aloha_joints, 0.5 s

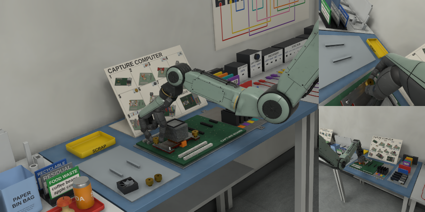R joints -15 27 80 5 -73 -12, 710 208 854, -3 -5 -100, 89 44 -5, 9, tips 20 36 149, 23 74 150, 8 54 84, -14 50 75. Torso joints 658. Base. Camera -389 1007 1493, 74 -56 -36, -63 -76 -11
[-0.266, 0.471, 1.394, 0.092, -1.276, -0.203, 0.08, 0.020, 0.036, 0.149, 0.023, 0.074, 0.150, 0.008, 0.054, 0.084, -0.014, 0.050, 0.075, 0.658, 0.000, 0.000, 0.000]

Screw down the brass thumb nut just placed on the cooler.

[-0.268, 0.470, 1.394, 0.091, -1.278, -0.202, 0.13, 0.013, 0.033, 0.148, 0.028, 0.078, 0.150, 0.008, 0.054, 0.083, -0.014, 0.050, 0.075, 0.658, 0.000, 0.000, 0.000]
